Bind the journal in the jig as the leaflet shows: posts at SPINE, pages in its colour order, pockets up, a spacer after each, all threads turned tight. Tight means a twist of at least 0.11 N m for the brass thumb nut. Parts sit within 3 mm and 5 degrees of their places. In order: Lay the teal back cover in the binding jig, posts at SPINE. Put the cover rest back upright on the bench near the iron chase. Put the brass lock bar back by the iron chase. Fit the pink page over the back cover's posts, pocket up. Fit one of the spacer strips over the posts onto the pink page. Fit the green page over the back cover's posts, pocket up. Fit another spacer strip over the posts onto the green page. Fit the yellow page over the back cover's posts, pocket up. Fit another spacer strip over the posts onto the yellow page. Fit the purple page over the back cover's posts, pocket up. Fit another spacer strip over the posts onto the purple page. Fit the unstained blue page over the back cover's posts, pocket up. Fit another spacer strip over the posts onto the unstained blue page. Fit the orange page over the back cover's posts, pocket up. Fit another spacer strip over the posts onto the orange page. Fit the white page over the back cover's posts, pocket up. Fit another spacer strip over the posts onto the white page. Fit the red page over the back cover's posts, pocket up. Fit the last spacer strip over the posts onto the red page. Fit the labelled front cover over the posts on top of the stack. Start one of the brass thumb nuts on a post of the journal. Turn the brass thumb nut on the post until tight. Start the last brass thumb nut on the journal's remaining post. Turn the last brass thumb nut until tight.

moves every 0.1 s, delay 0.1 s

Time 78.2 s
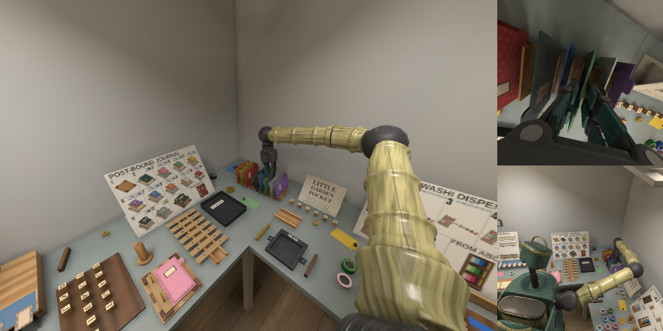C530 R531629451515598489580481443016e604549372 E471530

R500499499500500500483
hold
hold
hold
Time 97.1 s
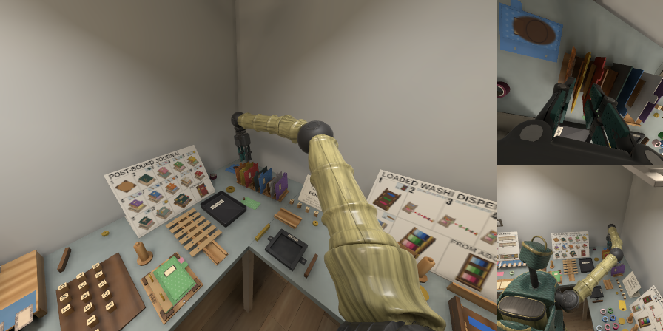C530 R494617476516598489580481443028e555550386 E471530

R502512498
R505521497e509511502
R506527497
R505525497
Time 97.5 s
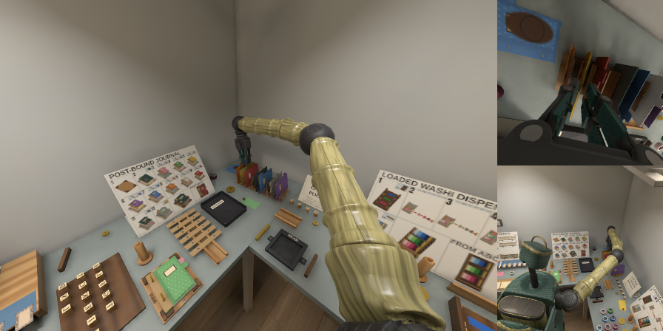C530 R496625475516598488580480443016e558554386 E471530

R502516498
R500506498
hold
R500500499
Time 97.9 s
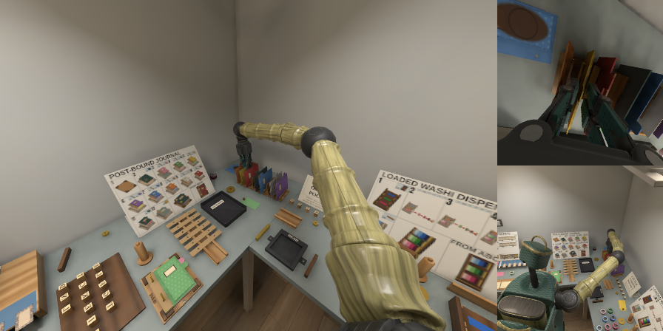C530 R496630475516598489580481443016e559555387 E471530

hold
R500499499500500500483
hold
R499499500
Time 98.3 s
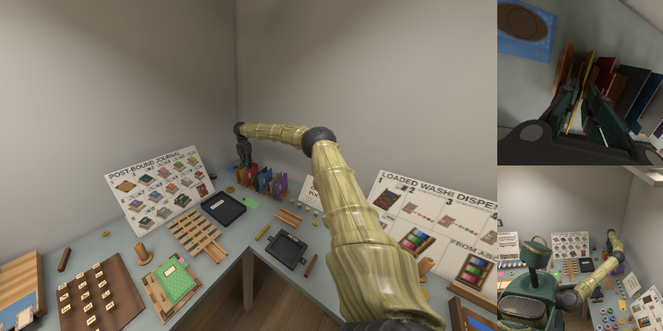C530 R496630475516598489580481443004e560555387 E471530

hold
hold
hold
R499492500
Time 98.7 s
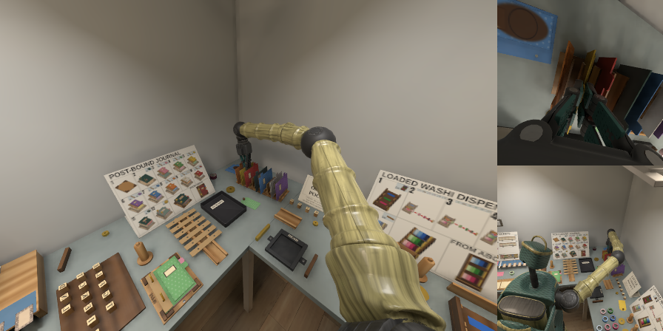C530 R496630475516598489580481443004e559555387 E471530

R497481501
R494465503
R492451504e488484497
R490443505e484483496
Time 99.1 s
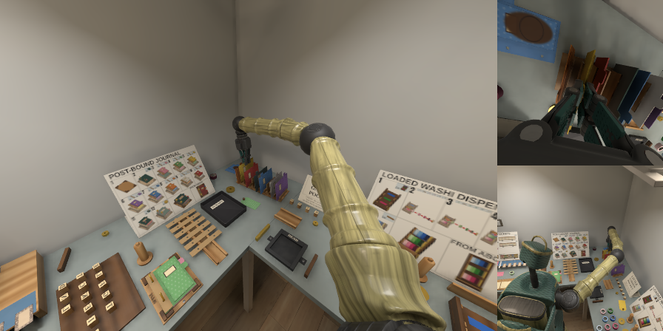C530 R494616476515598489580481443004e556550386 E471530

R490442505e479481496
R489449499498505499500e476483496
R487460488495511498500e480488496
R483476470494517497500
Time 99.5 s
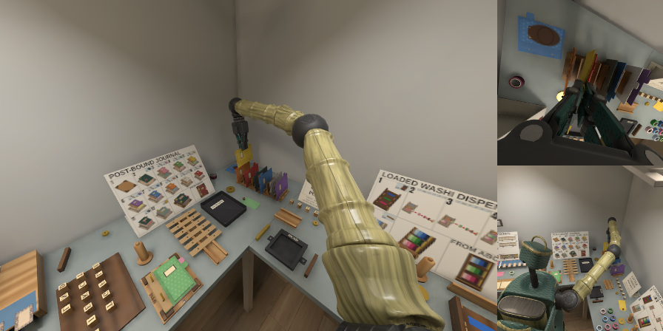C530 R489594476515598484575478438004e548543384 E471530

R480490454493522497500
R479501443492524498500
R478507438492524499500e531496496
R478511437492522500500e533500497
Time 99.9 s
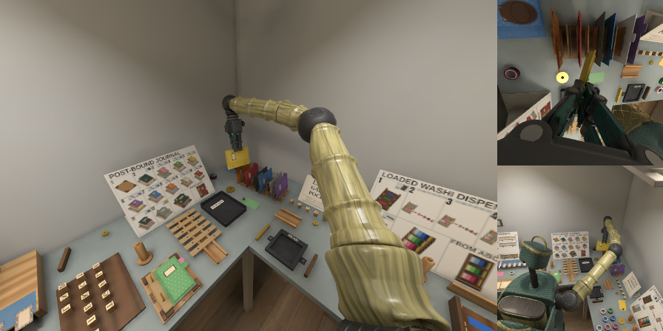C530 R481593453512595471550470419004e557538382 E471530

R478513435491522501500
R480513436490521502500
R480513436490520503500
R480513436490519503500e530507496
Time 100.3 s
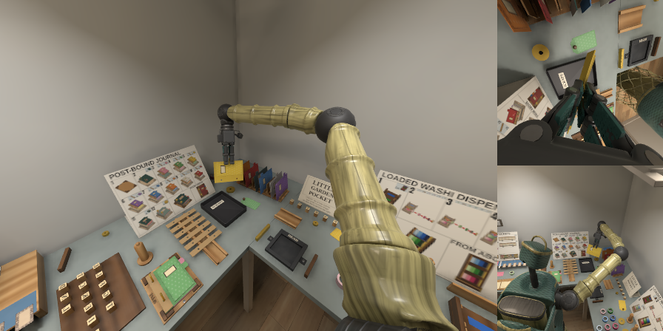C530 R472599426500591459525460412004e570538380 E471530

R480514436489518503500
R480513436488518504500
R479512436488517505500
R479511435487516505500e525513496
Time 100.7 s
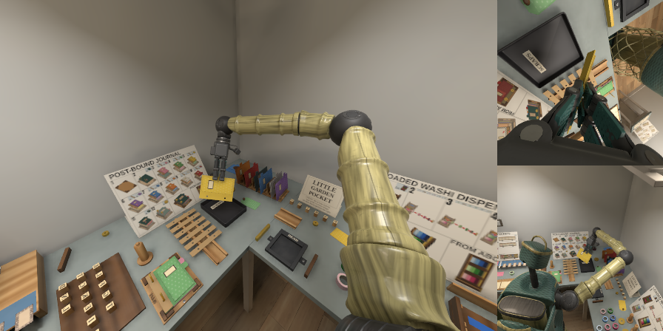C530 R463605399484584447504447415004e581540378 E471530

R480511436486516505500e524516497
R480512436485516505500e521516498
R480510437484515505500e518517499
R480509436482514505500
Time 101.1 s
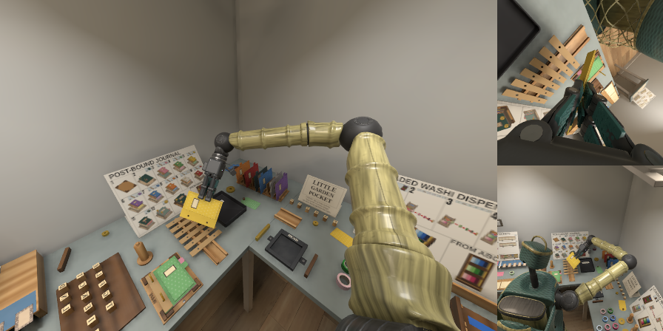C530 R455610372466570437490431428004e589546378 E471530

R480510435480514506500
R480512436478514506500
R481514439477514505500
R484520450477514504500
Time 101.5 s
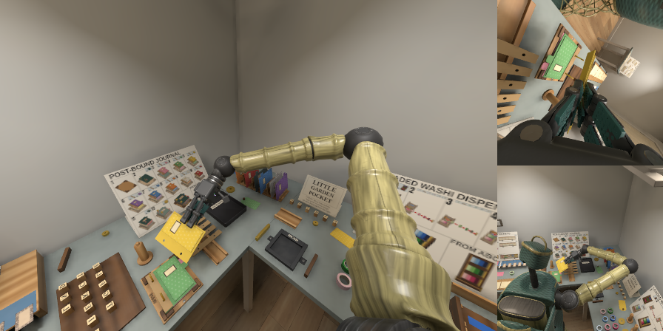C530 R446614345449547428483412455004e592556379 E471530

R488526462479513503500
R494526479486509501500e506537503
R498521492e503523502
R500512498e500510501
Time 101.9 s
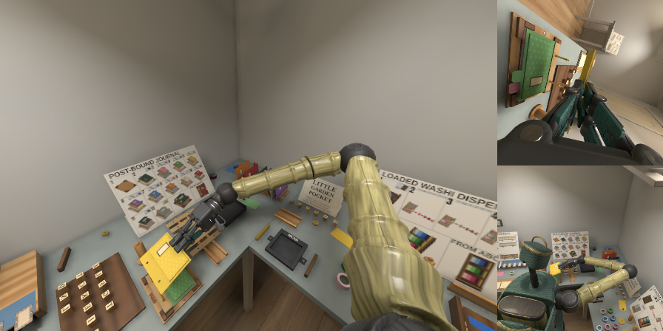C530 R443624334439531427480405476004e593570380 E471530

Re502503500
R500501499500501500500
hold
hold
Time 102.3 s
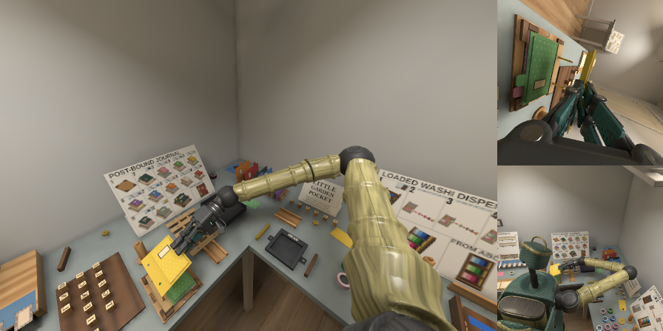C530 R443625334438531428480405476004e593570380 E471530

R498506498499500500500
R496513497
R496517497499500500500
R498518497
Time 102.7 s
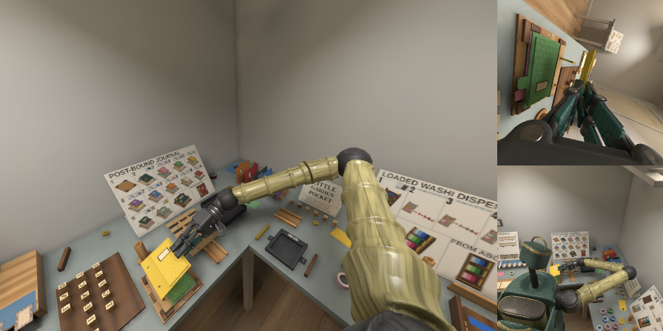C530 R442629333438530427480405478004e591573381 E471530

R499516498
R499515499500500500500
R500517500
R500521500
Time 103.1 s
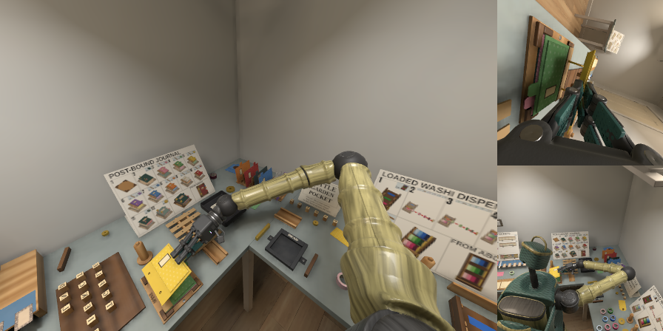C530 R442637333438530427480405478004e590577382 E471530

R500520500
R500516500
R500510499
hold
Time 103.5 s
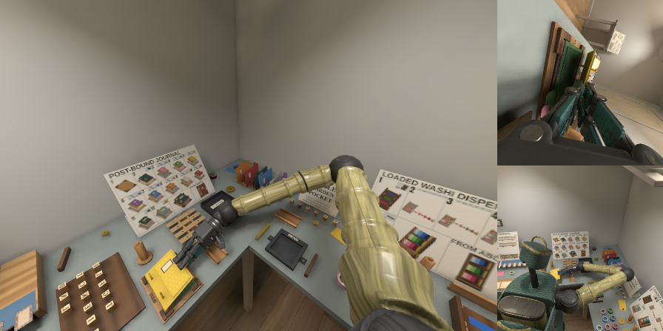C530 R442644333438530427480404478004e589581383 E471530

R500500500
hold
hold
R500499500500500500523
hold
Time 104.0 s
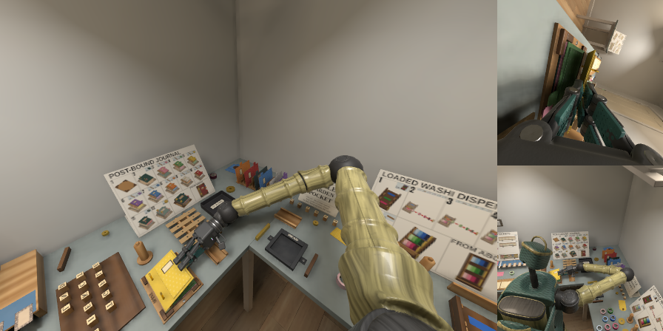C530 R442644333438530427480405478004e588581383 E471530

hold
hold
R500500501
R504500506
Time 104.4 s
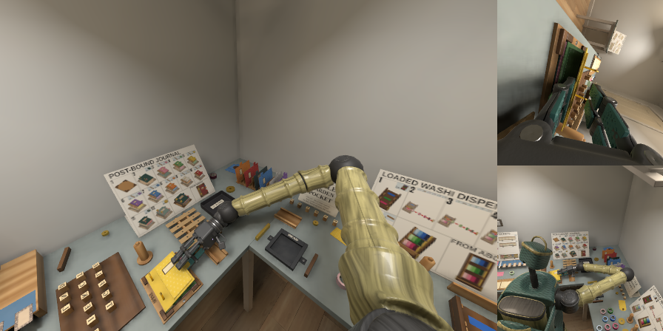C530 R442644333438530427480405478029e589581383 E471530

R510500511
R515499516501498500500
R517497520503495500500
R519488520508485502500
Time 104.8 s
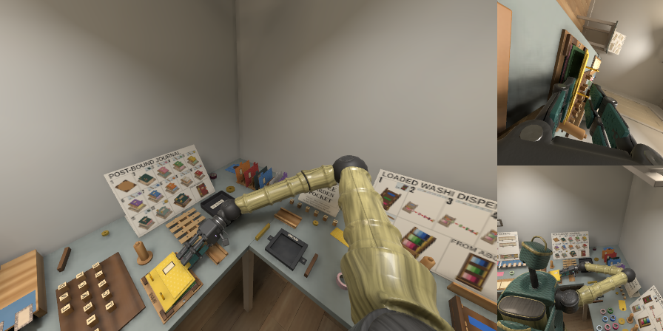C530 R447643339440531426481405476029e593579381 E471530

R520479518515475504500
R519472517521467506500e479469506
R516471516525464507500e474465506
R512475517529464508500e472463505
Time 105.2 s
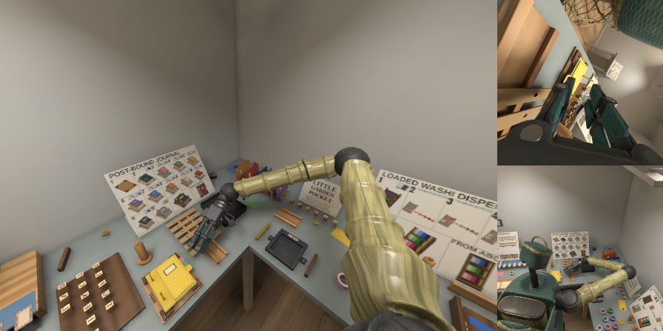C530 R454636346462542418497411455029e589570382 E471530

R507482516533466508500e476461502
R503490514534470508500e479463500
R501495513535473507500e482463497
R498502513536475506500e482465496
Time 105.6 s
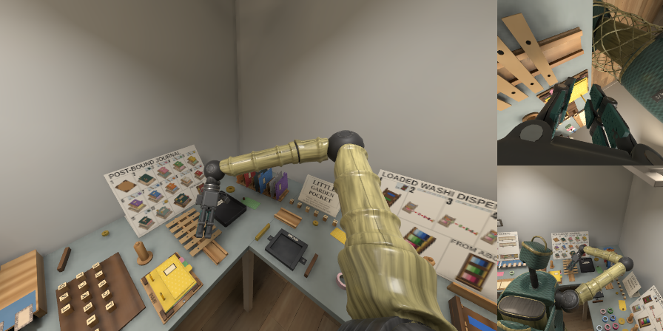C530 R458628354493578438540445427029e579552382 E471530

R495509512538476505500e480467496
R493516511537477504500e478468496
R494520508533480503500e477475497
R497520505522486501500e483488500
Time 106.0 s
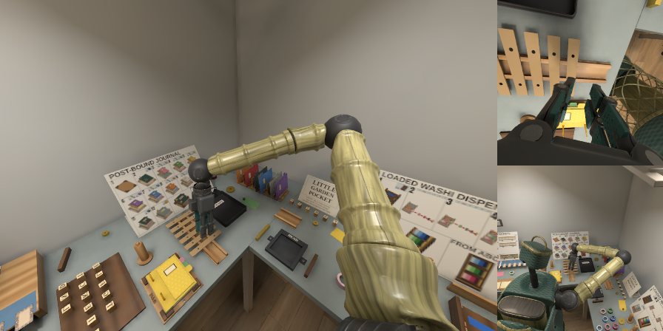C530 R457632359500598479566484427029e572542381 E471530

R499517502511493501500
R499511500
hold
R500500499
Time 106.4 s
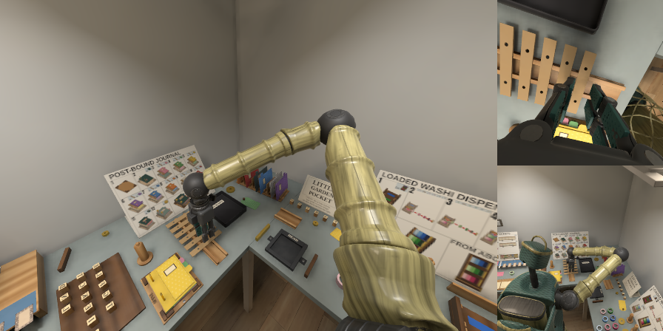C530 R456640360500600500575500434029e567540381 E471530

hold
hold
hold
R500506499
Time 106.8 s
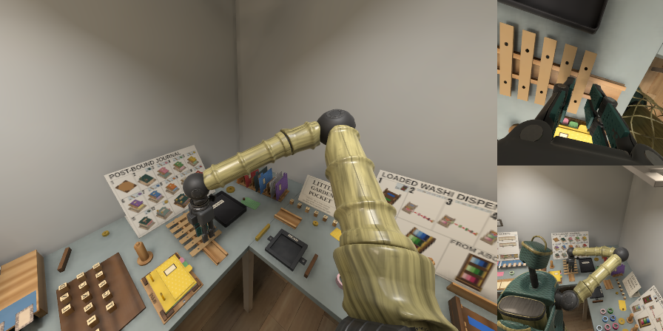C530 R456640360500600500575500434029e567540381 E471530

R500513499
R500519500
R500521500e495511504
R500518499e496511504
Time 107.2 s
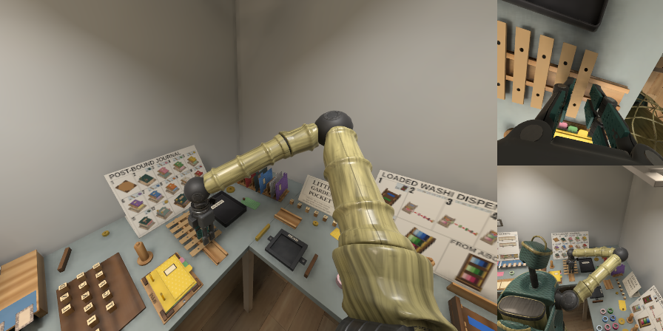C530 R457646360500600500575500434029e566543383 E471530

R500513499e497509503
R500507500e498503501
Re499500500
hold
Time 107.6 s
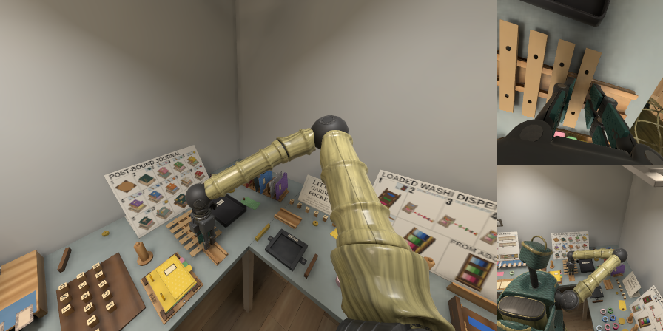C530 R457650360500600500575500434029e565544383 E471530

hold
R500501500500500500489
hold
hold
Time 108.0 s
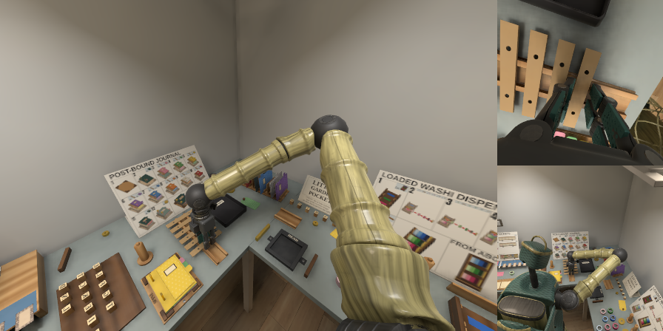C530 R457650360500600500575500434023e565544383 E471530

hold
hold
hold
hold
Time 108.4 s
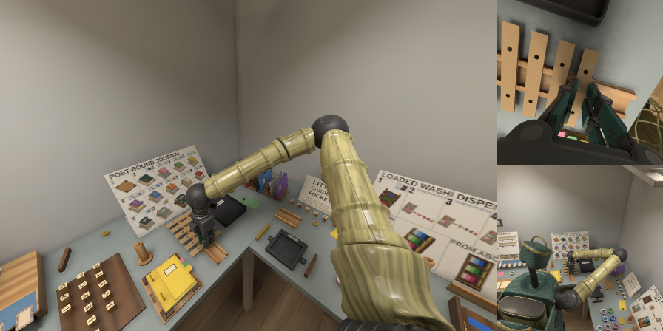C530 R457650360500600500575500434018e565544383 E471530

hold
R500500500500500500511
R500498500
hold
hold
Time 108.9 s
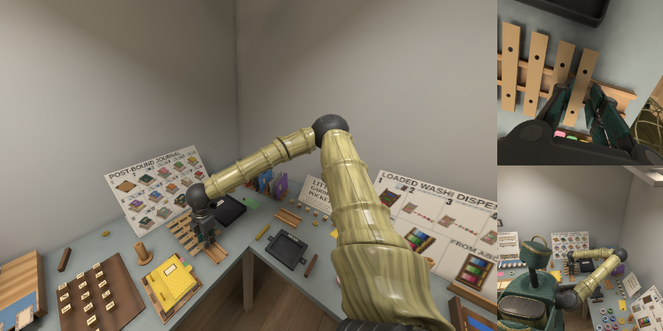C530 R457650360500600500575500434029e565544383 E471530

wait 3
R499499500
hold
R499502500
R500506500
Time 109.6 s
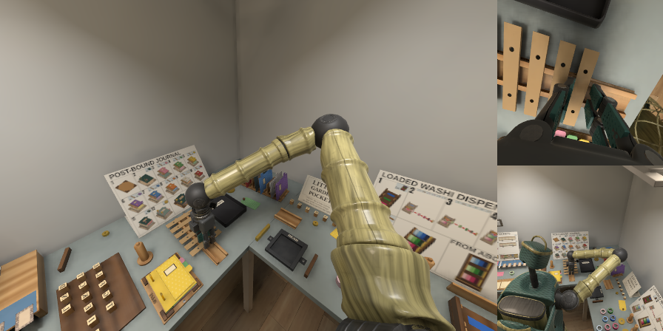C530 R456649360500600500575500434029e565544383 E471530

hold
hold
hold
R500502500500500500489
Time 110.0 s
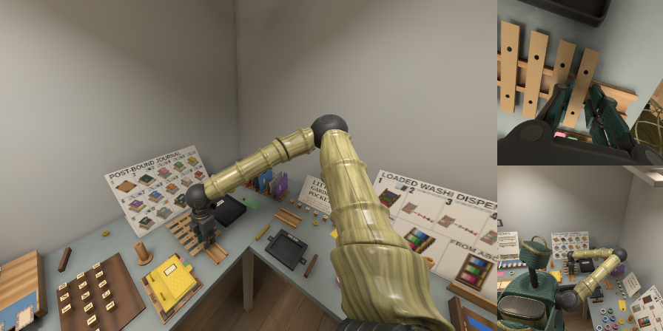C530 R456650360500600500575500434029e564544383 E471530

hold
hold
R499502500
hold
R499502500500500501494
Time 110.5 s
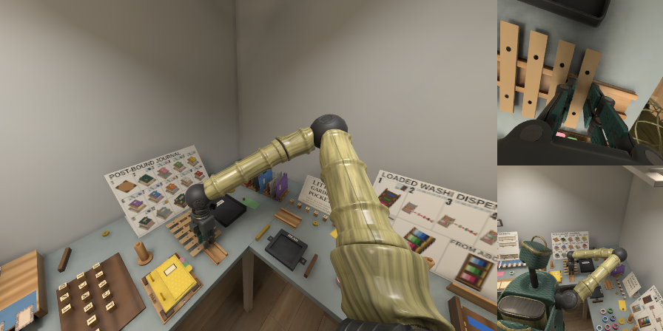C530 R456650360500600500575500434023e564544383 E471530

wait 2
R499493500e503500499
R498483498500497500500e505496498
R495470491499487498500e497487496
R488461482498474496500e486481496
